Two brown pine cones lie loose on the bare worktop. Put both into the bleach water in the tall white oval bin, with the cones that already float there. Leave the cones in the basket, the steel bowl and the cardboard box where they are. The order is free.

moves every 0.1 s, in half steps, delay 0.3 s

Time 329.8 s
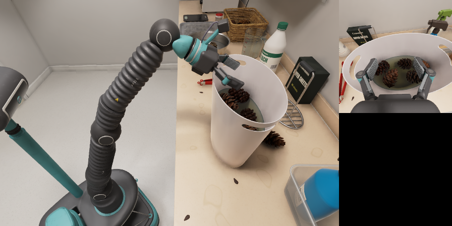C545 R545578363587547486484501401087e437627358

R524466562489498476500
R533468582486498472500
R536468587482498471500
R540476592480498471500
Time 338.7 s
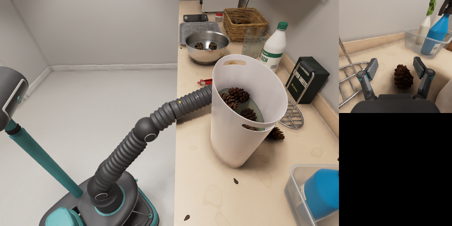C545 R595630366567511426427487433086e469650376

R491538489518508502500
R491534495518506502500
R494528498516506501460
R496518499511504499460
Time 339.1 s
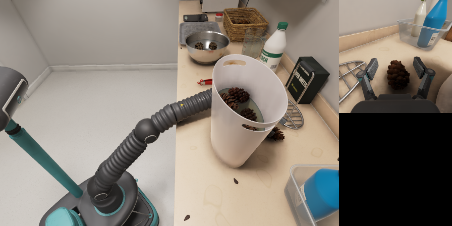C545 R593637360560519422422492438086e470650374

R499512497506504500460
R498506499
hold
hold
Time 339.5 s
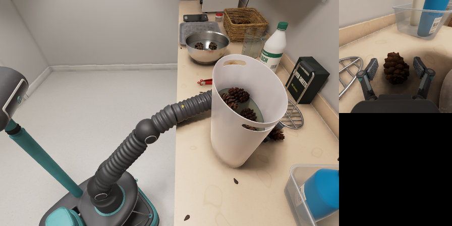C545 R592643360557527423420499440086e470650374

hold
hold
R500500500500500500460
R500500500500500500471
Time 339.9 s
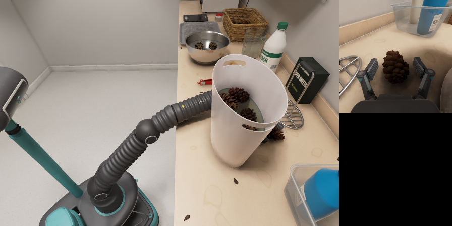C545 R592644360556528422419500441086e470650374

hold
hold
R500490508500498500500
R500480519498494499500
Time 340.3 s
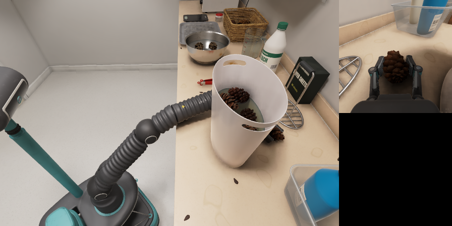C545 R592644360556528422419500441054e471650374

R500464534495490496500
R500452548492486493500
R499438563488482492500
R499428571486478491500
